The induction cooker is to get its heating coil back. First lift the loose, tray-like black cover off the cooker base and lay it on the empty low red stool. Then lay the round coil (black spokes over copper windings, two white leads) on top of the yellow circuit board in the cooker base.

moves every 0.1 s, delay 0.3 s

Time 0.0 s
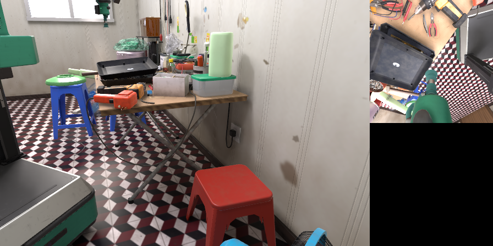C520 R413495535500600500458500409040e399451514

hold
R500502506
R501506515501500500500
R503511527
R504516536502500500500
R505520542503500500500
R505523545505500499500
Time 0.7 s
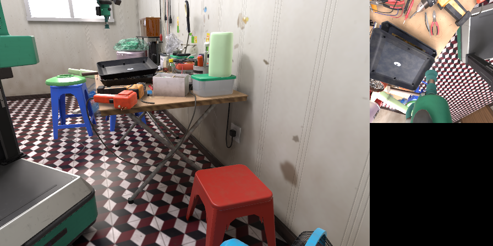C520 R414497539500600501458501409040e399452517

R505527546505500499500
R504529544505500499500
R504532543505500500500
R504534540504500500500
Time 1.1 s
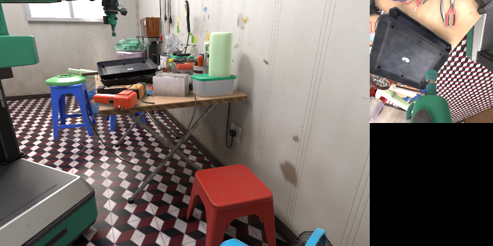C520 R416506557501600506458505409040e402458531

R504536535504500499500
R503536530504500499500
R502529522
R502522514501500500500
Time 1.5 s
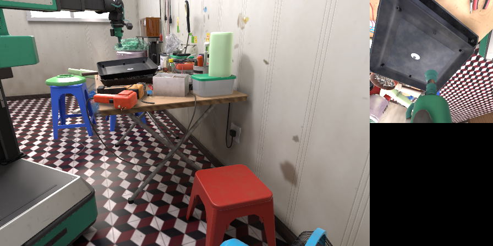C520 R418520575501599512458511410040e405470546

R501513508501500500500
R500507503
R500502501
hold
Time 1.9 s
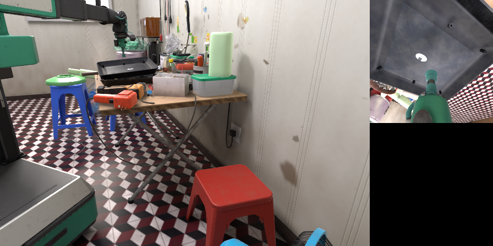C520 R419532584502599514458514410040e406481554

hold
R500501500
R501509502
R501518506
R502527508
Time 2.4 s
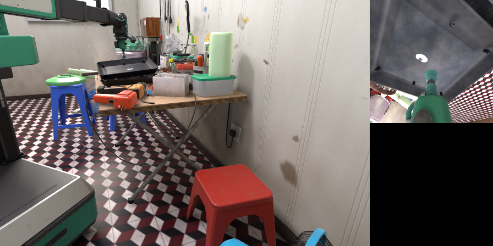C520 R419533584502599515458514410040e406483555

R502531508501500500460
R501526506
R500519504
R500512502
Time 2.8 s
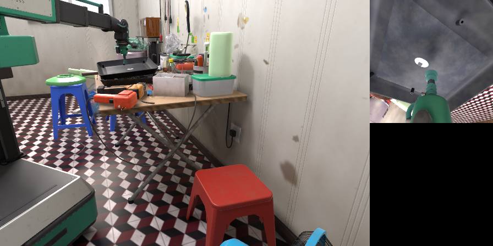C520 R419542587502599515458515410040e406489557

R500509501
hold
hold
R500501500
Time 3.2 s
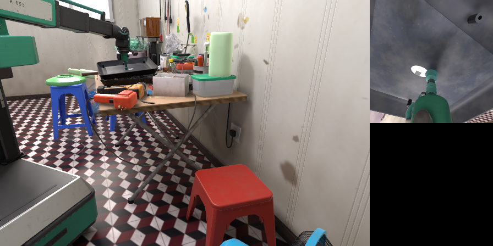C520 R419549588502599516458515410000e407497559

R500498500
R500492499
R500484497499500500500
R501473495497500500500
R502463493494500501500
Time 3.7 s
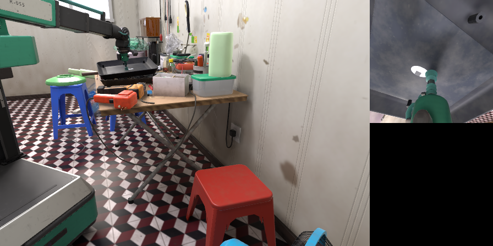C520 R419549588502599516458515410000e407497559

R503459492492500501500
R504461491490500501500
R504471493493500501500
R503479495496500500500
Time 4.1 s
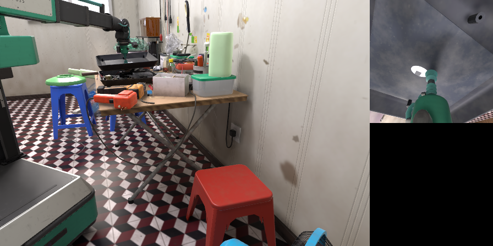C520 R420537586501600509458509410000e407489559

R501488497498500500500
hold
hold
hold
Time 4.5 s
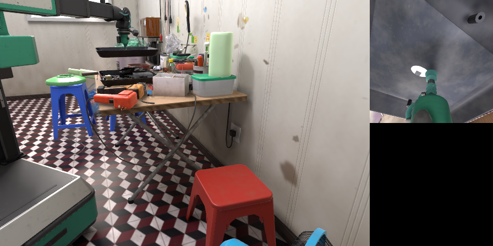C520 R421526583500600500458500409000e409478561

R505498490
R511498479
R517498466
R521499458
R525499451
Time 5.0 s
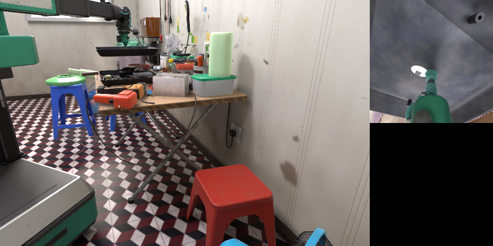C520 R422526582500600500458500409000e410477560

R526498449
R526498449
R526498449
R526498451
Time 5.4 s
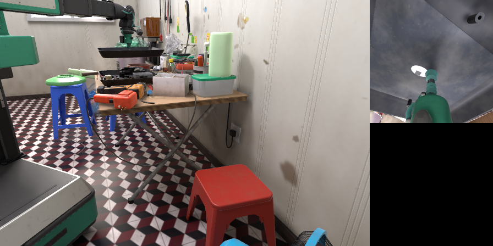C520 R431526565500600500458500409000e417477544

R527498449
R526498449
R525498451
R526498451
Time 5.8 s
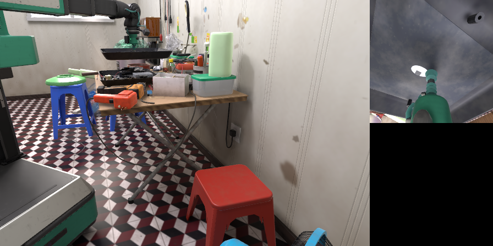C520 R442526543500600500458500409000e425477524

R526498451
R525498450
R526498449
R526498451
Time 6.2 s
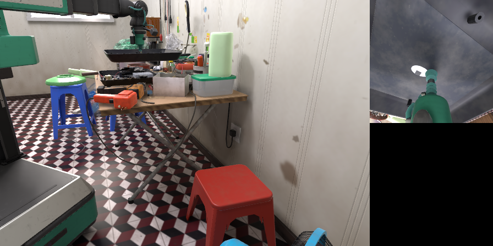C520 R453526522500600500458500409000e434477505

R526498451
R525498450
R526498449
R526498451
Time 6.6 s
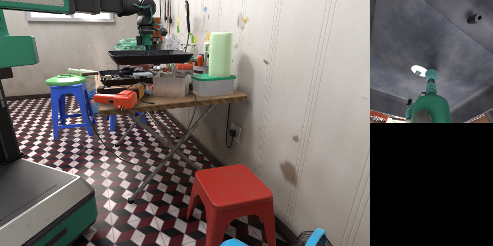C520 R464526500500600500458500409000e443477487

R526498451
R526498450
R526498450
R526499451
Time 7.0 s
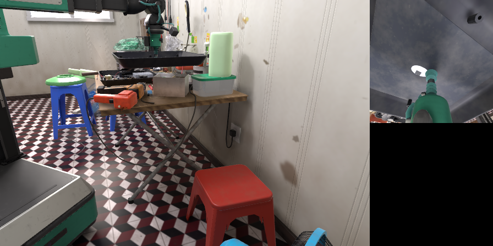C520 R475526478500600500458500409000e452477469

R527500451
R530503451
R532506454
R534510458
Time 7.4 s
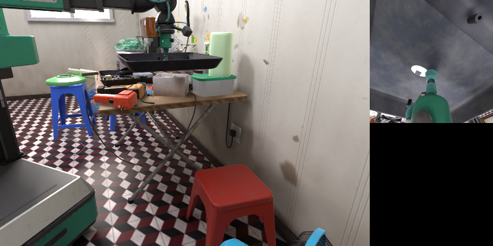C520 R486526457500600500458500409000e461477451

R537515462
R539522470
R541528478
R541533489
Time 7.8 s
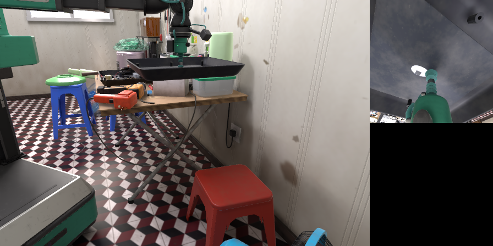C520 R499530437500600500458500409000e474480434

R540537498
R538539506
R535540511
R532541512
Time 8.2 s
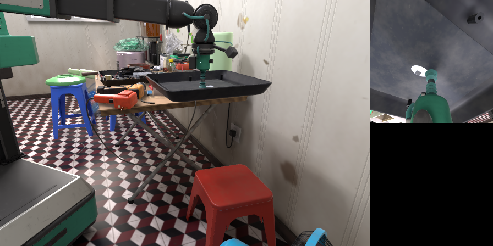C520 R516542427500600500458500409000e491490426

R530542512
R526545511
R522548509
R517550507
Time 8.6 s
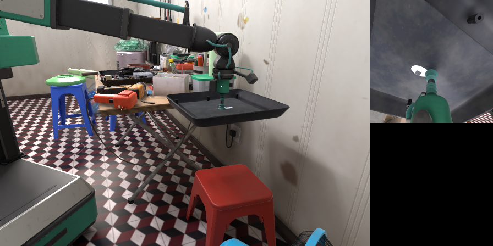C520 R532560430500600500458500409000e507507429

R512552506
R506554504
R502554503
R500554502
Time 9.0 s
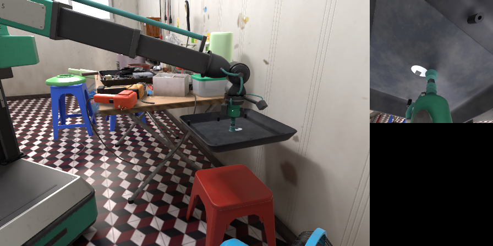C520 R542582434500600500458500409000e518526433

R499554502
R499550501
R499544500
R500534500
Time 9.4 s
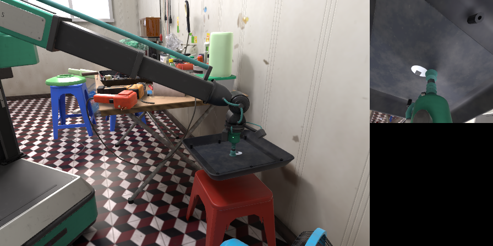C520 R543606435500600500458500409000e520548434

R500522500
R500513500
R500508500
R500503500
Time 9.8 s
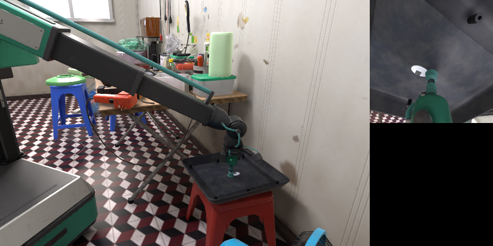C520 R543626436500600500458500409000e521566434

hold
hold
R500501500500500500530
R500499500
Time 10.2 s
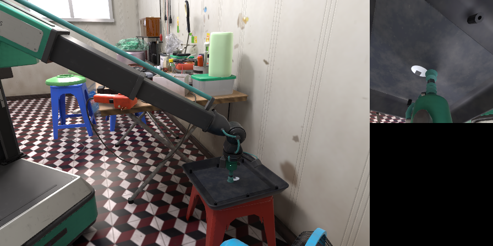C520 R543630436500600500458500409000e521570434

hold
hold
hold
hold
hold
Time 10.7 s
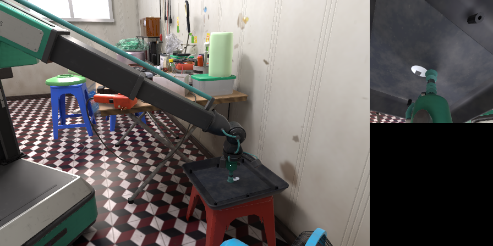C520 R543630436500600500458500409040e521570434

hold
R500489500
R500476500
R499462500
R498453501
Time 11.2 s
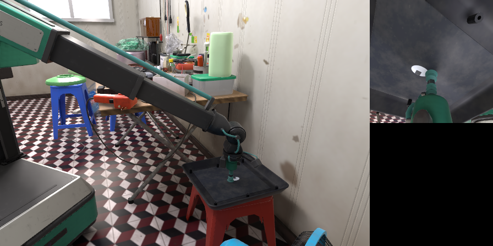C520 R543630436500600500458500409040e521570434

R496445502
R494444504
R493445505
R492443506
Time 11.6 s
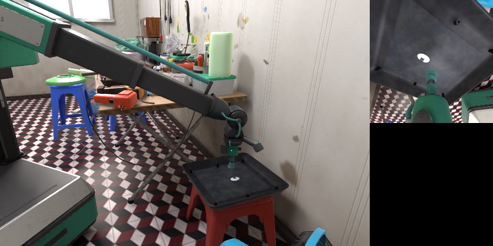C520 R543612436500600500458500409040e520557434

R489444508
R487447509
R486447510
R485446511
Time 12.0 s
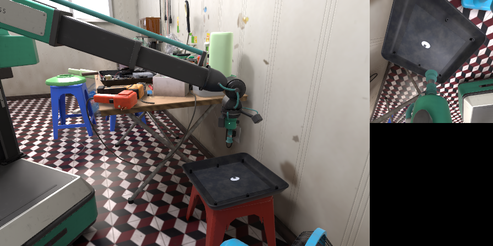C520 R539588438500600500458500409040e516534436

R484448512
R483449513
R482449517
R482451521
